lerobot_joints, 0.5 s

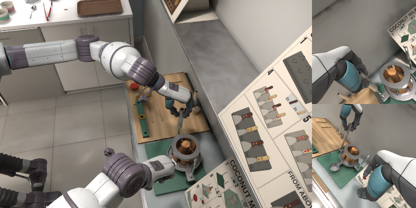R joints 130 73 -91 108 86 -62 17, 724 -381 243, 0 0 -100, 94 34 0, 24, tips 21 27 153, 22 89 155, 9 55 92. L joints 110 16 -68 86 43 -78 50, 881 -126 251, 18 -5 -98, -95 26 -18, 11, tips 21 -42 153, 30 -73 154, 6 -72 155. Torso joints 418. Base. Camera 633 -705 1027, 16 63 -76, 98 -22 2
{"right_j1.pos": 130.0, "right_j2.pos": 73.5, "right_j3.pos": -91.5, "right_j4.pos": 108.0, "right_j5.pos": 85.8, "right_j6.pos": -62.2, "right_j7.pos": 16.6, "right_grip.pos": 21, "right_thumb_x.pos": 20.9, "right_thumb_y.pos": 26.7, "right_thumb_z.pos": 153.3, "right_index_x.pos": 22.1, "right_index_y.pos": 88.5, "right_index_z.pos": 154.7, "right_middle_x.pos": 8.8, "right_middle_y.pos": 54.6, "right_middle_z.pos": 92.5, "left_j1.pos": 109.9, "left_j2.pos": 15.6, "left_j3.pos": -67.7, "left_j4.pos": 86.2, "left_j5.pos": 43.1, "left_j6.pos": -77.8, "left_j7.pos": 49.7, "left_grip.pos": 9, "left_thumb_x.pos": 21.1, "left_thumb_y.pos": -41.6, "left_thumb_z.pos": 152.6, "left_index_x.pos": 29.9, "left_index_y.pos": -73.2, "left_index_z.pos": 154.3, "left_middle_x.pos": 5.5, "left_middle_y.pos": -72.4, "left_middle_z.pos": 154.6, "t1.pos": 418.5, "forward.pos": 0.0, "left.pos": 0.0, "turn_left.pos": 0.0}

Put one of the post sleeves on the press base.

{"right_j1.pos": 130.1, "right_j2.pos": 73.5, "right_j3.pos": -91.4, "right_j4.pos": 108.0, "right_j5.pos": 85.8, "right_j6.pos": -62.4, "right_j7.pos": 16.6, "right_grip.pos": 20, "right_thumb_x.pos": 21.0, "right_thumb_y.pos": 26.5, "right_thumb_z.pos": 153.3, "right_index_x.pos": 21.9, "right_index_y.pos": 88.4, "right_index_z.pos": 154.7, "right_middle_x.pos": 8.8, "right_middle_y.pos": 54.8, "right_middle_z.pos": 92.6, "left_j1.pos": 104.5, "left_j2.pos": 16.7, "left_j3.pos": -70.2, "left_j4.pos": 87.2, "left_j5.pos": 38.4, "left_j6.pos": -73.2, "left_j7.pos": 52.1, "left_grip.pos": 0, "left_thumb_x.pos": 22.0, "left_thumb_y.pos": -53.3, "left_thumb_z.pos": 148.9, "left_index_x.pos": 29.1, "left_index_y.pos": -66.3, "left_index_z.pos": 152.0, "left_middle_x.pos": 5.9, "left_middle_y.pos": -68.2, "left_middle_z.pos": 153.0, "t1.pos": 417.7, "forward.pos": 0.1, "left.pos": 0.0, "turn_left.pos": 0.0}
